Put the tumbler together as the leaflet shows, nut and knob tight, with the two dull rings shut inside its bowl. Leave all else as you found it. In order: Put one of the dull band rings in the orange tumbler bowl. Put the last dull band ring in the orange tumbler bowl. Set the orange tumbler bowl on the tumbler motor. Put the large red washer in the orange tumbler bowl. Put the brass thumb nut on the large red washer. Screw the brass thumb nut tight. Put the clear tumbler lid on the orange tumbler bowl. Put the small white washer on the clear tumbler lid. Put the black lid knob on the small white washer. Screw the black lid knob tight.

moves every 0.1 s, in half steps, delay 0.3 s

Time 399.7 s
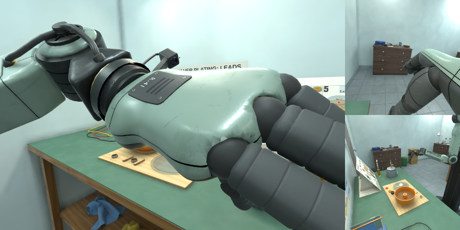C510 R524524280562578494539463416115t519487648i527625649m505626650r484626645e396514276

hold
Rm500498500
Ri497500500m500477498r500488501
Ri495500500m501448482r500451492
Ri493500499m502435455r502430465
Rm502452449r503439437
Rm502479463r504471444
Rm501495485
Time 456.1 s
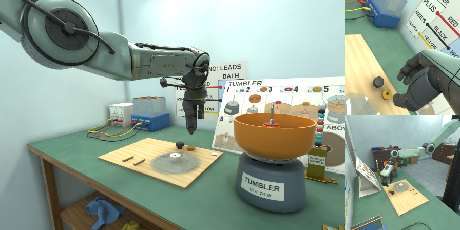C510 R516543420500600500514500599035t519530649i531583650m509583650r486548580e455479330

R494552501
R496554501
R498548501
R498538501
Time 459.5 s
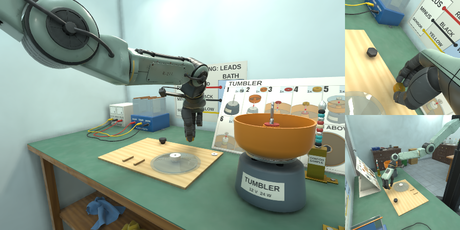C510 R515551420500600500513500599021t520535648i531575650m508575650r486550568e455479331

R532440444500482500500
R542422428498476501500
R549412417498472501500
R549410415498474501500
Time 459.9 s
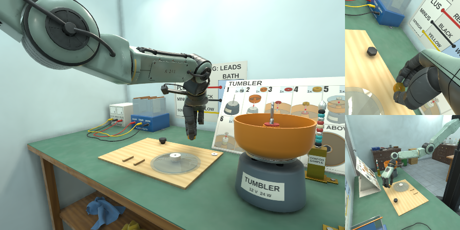C510 R518545415500600500507500600021t520535648i531575649m508575650r486551568e457480327

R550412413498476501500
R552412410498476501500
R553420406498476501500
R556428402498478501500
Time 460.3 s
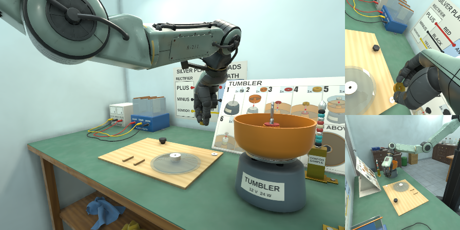C510 R528526397501600500488500599021t520535648i531575649m508575650r486551568e466476320

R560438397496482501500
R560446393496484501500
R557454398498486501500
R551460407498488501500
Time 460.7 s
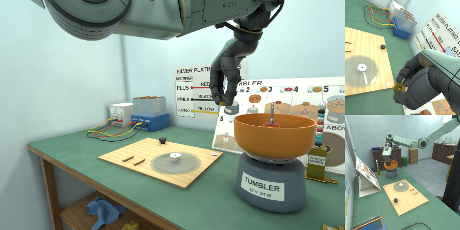C510 R540509376501600499471501596021t520535648i531575649m508575650r486551568e478466312

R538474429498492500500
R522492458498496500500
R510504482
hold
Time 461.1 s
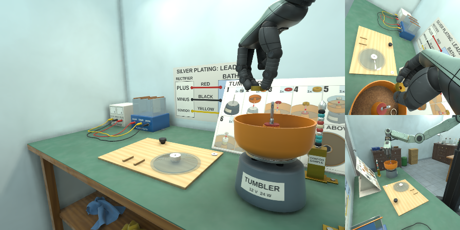C510 R552500354501600498462502592021t520535648i531575649m508575650r486551568e488455304

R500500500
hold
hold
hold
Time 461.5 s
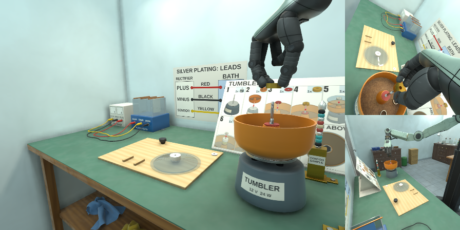C510 R555500351501600498461503592021t520535648i531575649m508575650r486551568e489453303

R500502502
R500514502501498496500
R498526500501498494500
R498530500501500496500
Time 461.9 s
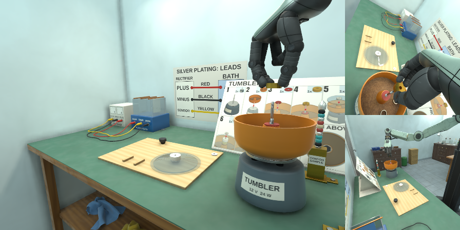C510 R555500350501600497461503592021t520535648i531575649m508575650r486551568e489453303

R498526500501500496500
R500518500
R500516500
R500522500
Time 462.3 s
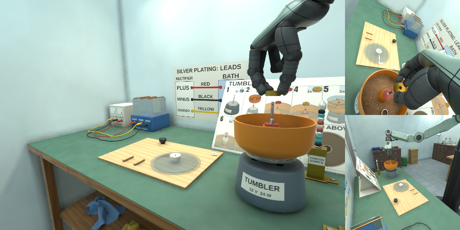C510 R554506350504600498460504592021t520535648i531575649m508575650r486551568e487458302

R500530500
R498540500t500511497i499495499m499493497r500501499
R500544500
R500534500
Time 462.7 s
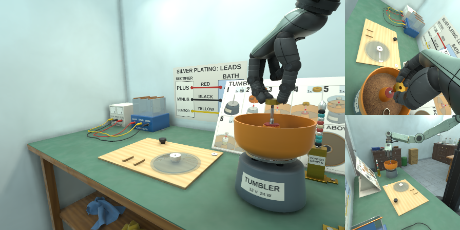C510 R554511350505600498460504592021t520535648i531575649m508575650r486551568e486459302

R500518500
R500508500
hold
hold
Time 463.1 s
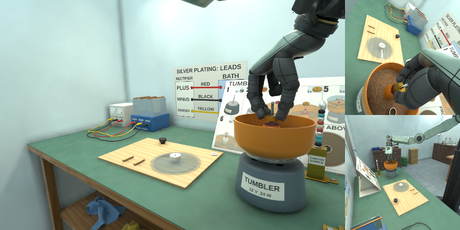C510 R554519350505600498460504591021t520535648i531575650m508575649r486552567e486459302

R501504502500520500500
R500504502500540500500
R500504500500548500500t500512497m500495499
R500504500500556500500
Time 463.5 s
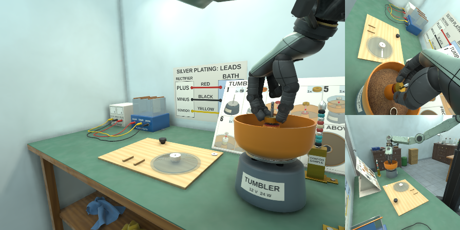C510 R554519350505600498462504592021t520534648i531575650m508574649r486552567e484462301

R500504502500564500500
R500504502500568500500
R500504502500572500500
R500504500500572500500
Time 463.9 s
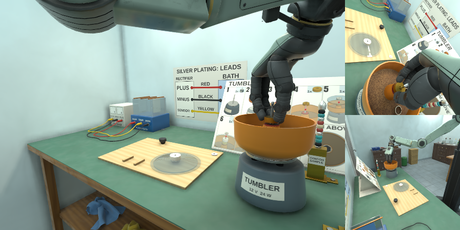C510 R554519350504600496501504600021t519534648i531574650m508575650r486552567e474477299

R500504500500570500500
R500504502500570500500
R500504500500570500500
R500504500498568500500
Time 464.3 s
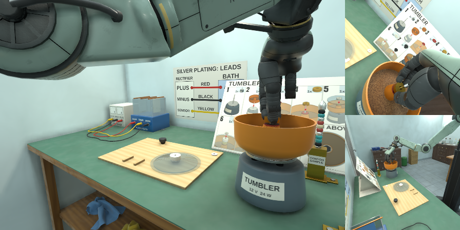C510 R554519351501600495552504585021t519534648i531574650m508575650r486552567e464488299

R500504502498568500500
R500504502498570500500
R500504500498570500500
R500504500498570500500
